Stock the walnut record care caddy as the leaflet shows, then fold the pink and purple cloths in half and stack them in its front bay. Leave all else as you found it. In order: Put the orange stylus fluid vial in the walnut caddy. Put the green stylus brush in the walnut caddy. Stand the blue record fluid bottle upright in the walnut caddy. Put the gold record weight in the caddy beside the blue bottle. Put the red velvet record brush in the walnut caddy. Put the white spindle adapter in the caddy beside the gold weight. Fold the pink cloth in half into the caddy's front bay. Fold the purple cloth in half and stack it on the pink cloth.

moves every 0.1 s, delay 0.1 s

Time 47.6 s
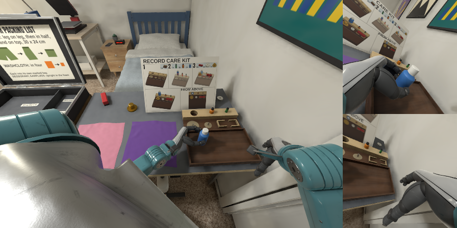C548 R577603291500600500564500577096t515488623i521606624m504606625e584598218 L534621323598519500500500400035t515479624i521429625m504429625e431609254 E540549

hold
hold
L498501499499500501500
L497503499
L496504499498500502500
L497504499
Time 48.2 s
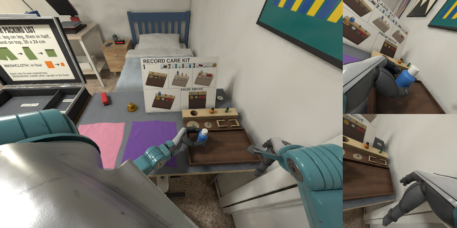C548 R577603291500600500564500577096t515488623i521606624m504606625e584598218 L533622323598520499499499400035t515479624i521429625m504429625e430609254 E540549

L499504499
L500504500
L500504500
L500503500t503486498m500505498
L500503500
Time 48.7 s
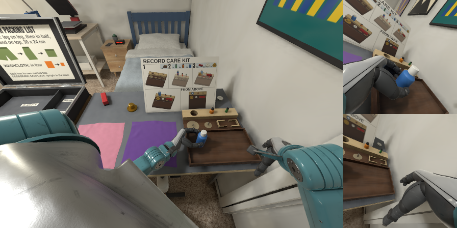C548 R577603291500600500564500577096t515488623i521606624m504606625e584598218 L533625323598522499499497400035t515479624i521429625m504429625e430609254 E540549

L500503500
L500504500
hold
L500500500t500486497
hold
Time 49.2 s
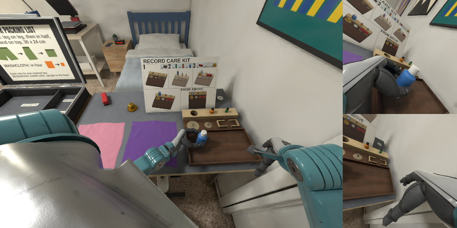C548 R577603291500600500564500577096t515488623i521606624m504606625e584598218 L533625323598521499499498400035t517479624i522429625m504429625e430609254 E540549

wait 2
L500500500
hold
Lt500491498i499506499m500503499
Lt500498500i500502500m500501500
Lt500501500i500499500m500499500
Lt500501500i500498500m500498500
Lt500501500i500498500m500498500
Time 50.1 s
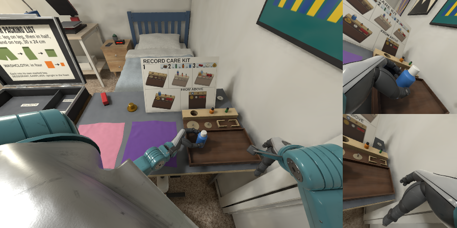C548 R577603291500600500564500577096t515488623i521606624m504606625e584598218 L533625323598522499499498400038t516481625i521428626m504428625e430609254 E540549

Lt500502500i500497500m500497500
Lt500506500i500493500m500493500
Lt500510500i500488500m500488500
hold
hold
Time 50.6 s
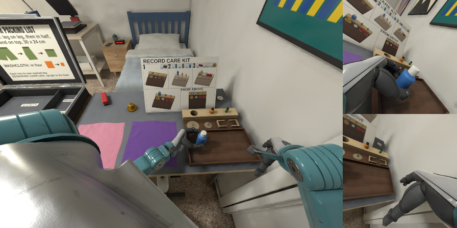C548 R577603291500600500564500577096t515488623i521606624m504606625e584598218 L533625323598522499499497400052t515487625i521420626m504420625e430609254 E540549

hold
hold
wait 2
L491497499
L481493500
L476488500
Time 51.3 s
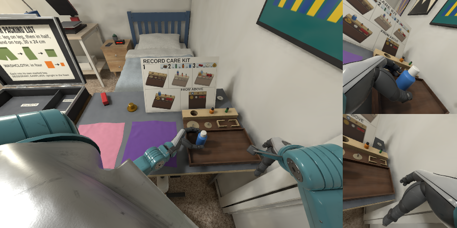C548 R577603291500600500564500577096t515488623i521606624m504606625e584598218 L530624323598522499500497400062t515492625i521415626m504415625e426608254 E540549

L476483500
L482474500
L490466500
L496463500
L497463500
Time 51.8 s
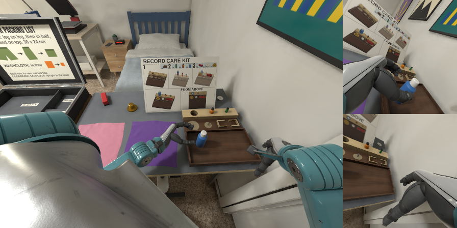C548 R577603291500600500564500577096t515488623i521606624m504606625e584598218 L521611323598522499499497400062t515492625i521415626m504415625e418604253 E540549

L498469500
L499477500
L500487500
L500495500
hold
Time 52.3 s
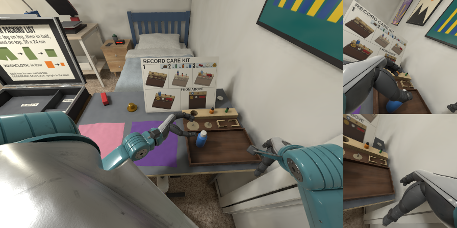C548 R577603291500600500564500577096t515488623i521606624m504606625e584598218 L520599323598522499499497400062t515492625i521415626m504415625e419604253 E540549

hold
L504500501507508507500t500497500i500502500m500502501
L508501501514516515500i500501500m500501501
L509501502517520519500t500492500i500504500m500502500
L510500502516520519500t500499500i499500500m500501500e479479578
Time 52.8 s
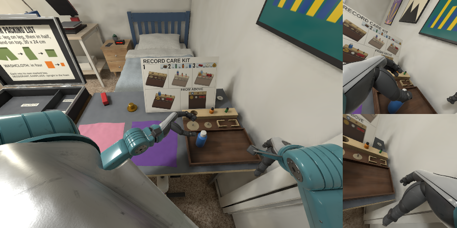C548 R577603291500600500564500577096t515488623i521606624m504606625e584598218 L522600322594532491488507401059t516490625i521416626m504416626e414603264 E540549

L511500501516521519500t500495500i500504500m500503500e487473578
L510500501516521519500t500502500i500501500m500501500e496470572
L510500500516520518500e503469566
L511500500516520518500i500499500e511469559
L511501500517520519500
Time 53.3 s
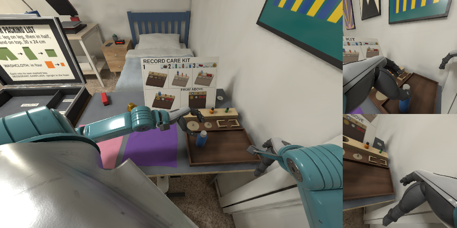C548 R577603291500600500564500577096t515488623i521606624m504606625e584598218 L527601322567570474444524420054t515487625i521418626m504418625e411587308 E540549

L511500499517520519500
L511501499516520519500
L511501499516520519500
L512501498516520518500
L512501497516520518500
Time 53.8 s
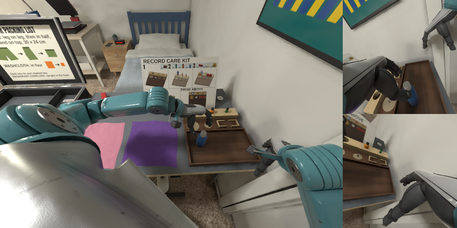C548 R577604291500600500564500577096t515488623i521606624m504606625e584598218 L531603322533592480415519450055t515488625i521418626m504417625e423580324 E540549

L512501497516520518500
L511501497515519517500
L506501498509512511500
hold
L500500500
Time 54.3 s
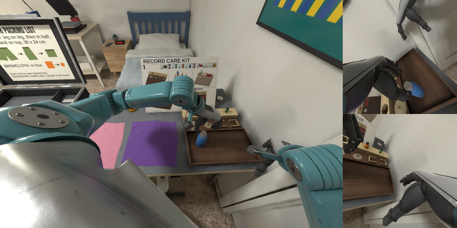C548 R577604291500600500564500577096t515488623i521606624m504606625e584598218 L535604322501600500401500483055t515488625i521418626m504417625e443578332 E540549

hold
hold
hold
L500510500
L499520500t500497500i500502500m500503500
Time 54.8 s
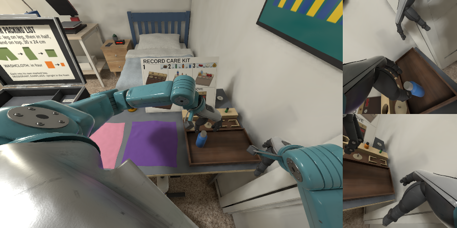C548 R577604291500600500564500577096t515488623i521606624m504606625e584598218 L535605322500600500401500483055t515488625i521418626m504417625e443578332 E540549

L499526501501500500500t500498500i500501500m500501500
L500527501t500494499i500504499m500502499
L500525500t500496500i500504500m500504500
L500521500t500499500i500501500m500501500
L500512500t500495500i500503500m500502500
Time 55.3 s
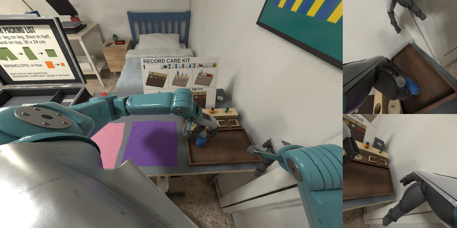C548 R577604291500600500564500577096t515488623i521606624m504606625e584598218 L535618322500600501401500483047t516483624i521422625m504421625e440583328 E540549

Lt499499500m500502500
L500501500t500497500i500503500m500502500
Lt500492499i500506500m500504500
Lt501487498i500508499m500505499
Lt501486497i500509498m500506499
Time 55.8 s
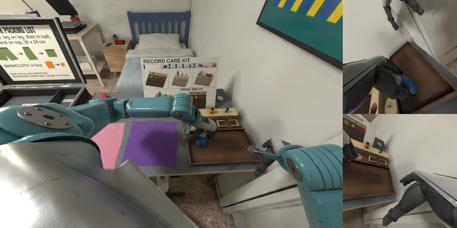C548 R577604291500600500564500577096t515488623i521606624m504606625e584598218 L535620322500600501401500483037t516478624i521427625m504425625e440583328 E540549

Lt501488497i500510498m500505499
Lm500505499
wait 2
L500491503500497500500
L500482508500494500500
L499478521500491500500
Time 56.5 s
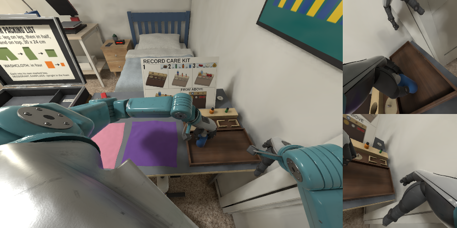C548 R577604291500600500564500577096t515488623i521606624m504606625e584598218 L535619322500600501402500482033t516476624i522429625m504427625e440583328 E540549

L498480535500488500500
L498485547499486500500
L498490554500485500500
L498495555500485500500
L498497554500485500500
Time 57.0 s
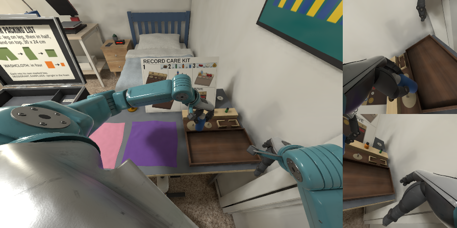C548 R577604291500600500564500577096t515488623i521606624m504606625e584598218 L534610342500600500408500461033t516476624i522429625m504427625e441578332 E540549

L498500549500487500500
L498502542501488500500
L499506529501491500500
L499507518501494500500
L499505508501497500500
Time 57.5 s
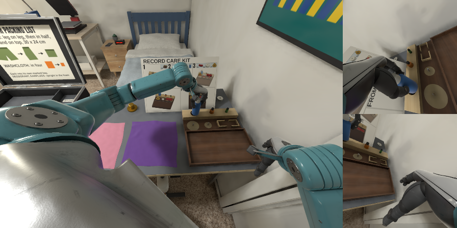C548 R577604291500600500564500577096t515488623i521606624m504606625e584598218 L533611366500600499420500440033t516476624i522429625m504427625e444576333 E540549

L500502502
hold
hold
L500500500
L499500499501500500500
L498500498502500499500
